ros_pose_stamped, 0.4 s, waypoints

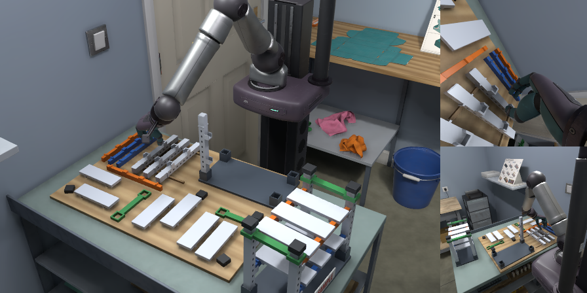R 471 -196 90, -40 -7 -91, 9 -100 4, 27, tips 15 26 124, 24 68 126, 6 68 125, -10 40 66, -21 39 60. Base. Camera 1461 785 969, -68 -49 -55, -57 82 -2
pose: {position: {x: 0.4706, y: -0.1955, z: 0.0895}, orientation: {x: 0.977, y: 0.041, z: -0.205, w: 0.029}}
gripper: {position: 0.0268}
thumb: {thumb_x: 0.0153, thumb_y: 0.0260, thumb_z: 0.1240}
index: {index_x: 0.0235, index_y: 0.0678, index_z: 0.1256}
middle: {middle_x: 0.0062, middle_y: 0.0678, middle_z: 0.1255}
ring: {ring_x: -0.0100, ring_y: 0.0401, ring_z: 0.0659}
little: {little_x: -0.0210, little_y: 0.0388, little_z: 0.0598}
base: {forward: 0.0000, left: 0.0000, turn_left: 0.000}

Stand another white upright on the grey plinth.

pose: {position: {x: 0.4616, y: -0.2039, z: 0.0371}, orientation: {x: 0.981, y: 0.018, z: -0.192, w: 0.008}}
gripper: {position: 0.0270}
thumb: {thumb_x: 0.0154, thumb_y: 0.0260, thumb_z: 0.1245}
index: {index_x: 0.0235, index_y: 0.0680, index_z: 0.1256}
middle: {middle_x: 0.0062, middle_y: 0.0680, middle_z: 0.1256}
ring: {ring_x: -0.0101, ring_y: 0.0403, ring_z: 0.0653}
little: {little_x: -0.0207, little_y: 0.0388, little_z: 0.0599}
base: {forward: 0.0000, left: 0.0001, turn_left: 0.000}
